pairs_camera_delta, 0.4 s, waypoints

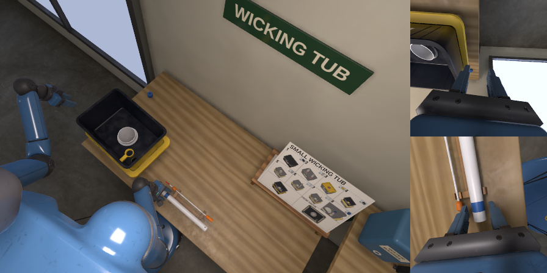R -212 309 1290, 37 38 85, -62 78 -8, 46. L -652 -170 1166, 26 11 96, -66 -70 26, 40. Base. Camera 2045, 6 -40 -91

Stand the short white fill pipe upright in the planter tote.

R: position x=+0 y=+0 z=+0 grip=-36 | L: position x=+0 y=+0 z=+0 | base forward=+0 left=+0 turn_left=+0.0
